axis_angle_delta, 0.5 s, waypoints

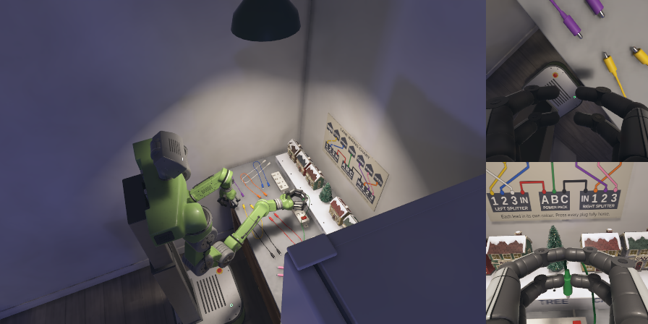R 672 -38 199, 99 -2 -12, -2 -100 0, 0, tips 19 -6 132, 18 4 131, -18 11 130, -18 -11 130. L 304 185 54, 1 0 -100, 76 -64 1, 18, tips 18 17 131, 18 -17 131, -18 -17 130, -18 17 131. Base. Camera 76 -915 1532, 20 67 -71, 93 -35 -7

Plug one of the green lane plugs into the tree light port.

right position: 7.5 3.8 -6.4; rotation: 0.04 -0.60 0.80 7.9; gripper: 0.0; thumb: 0.0 2.0 -1.8; index: 0.0 -2.9 -2.5; middle: 0.0 -2.7 -2.2; ring: 0.0 2.8 -2.2
left position: 0.0 0.0 0.0; gripper: 1.7; thumb: 0.0 0.0 0.0; index: 0.0 0.0 0.0; middle: 0.0 0.0 0.0; ring: 0.0 0.1 0.0
base: 0.0 0.0 0.0
